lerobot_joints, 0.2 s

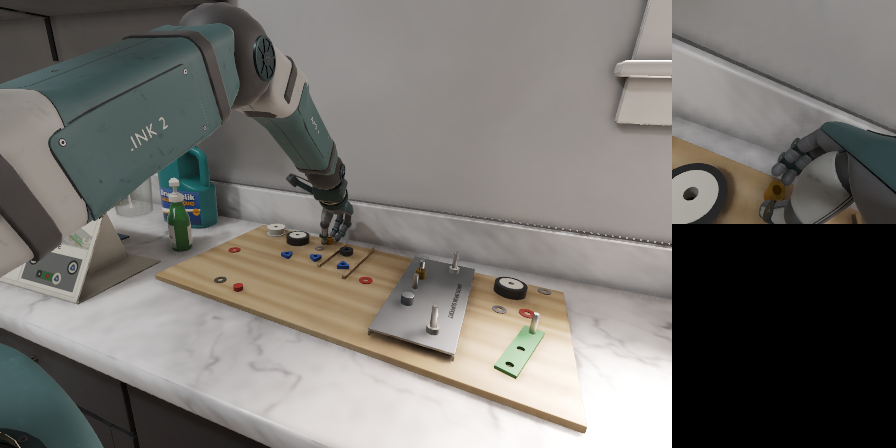R joints -18 60 65 15 26, 769 267 29, 1 28 -96, 100 -3 0, 28, tips 15 25 124, 24 68 125, 7 68 125. Torso joints 689. Base. Camera 103 -232 362, 76 55 -34, 60 -80 3
{"j1.pos": -18.5, "j2.pos": 59.9, "j3.pos": 64.8, "j4.pos": 15.2, "j5.pos": 25.8, "grip.pos": 29, "thumb_x.pos": 15.3, "thumb_y.pos": 25.3, "thumb_z.pos": 124.2, "index_x.pos": 23.7, "index_y.pos": 67.7, "index_z.pos": 125.3, "middle_x.pos": 6.7, "middle_y.pos": 68.0, "middle_z.pos": 125.0, "t1.pos": 688.9, "forward.pos": 0.0, "left.pos": 0.0, "turn_left.pos": 0.0}

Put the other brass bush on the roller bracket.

{"j1.pos": -18.5, "j2.pos": 59.9, "j3.pos": 64.8, "j4.pos": 15.2, "j5.pos": 25.8, "grip.pos": 18, "thumb_x.pos": 15.3, "thumb_y.pos": 30.3, "thumb_z.pos": 124.2, "index_x.pos": 23.7, "index_y.pos": 62.7, "index_z.pos": 125.2, "middle_x.pos": 6.7, "middle_y.pos": 63.0, "middle_z.pos": 125.0, "t1.pos": 688.8, "forward.pos": 0.0, "left.pos": 0.0, "turn_left.pos": 0.0}
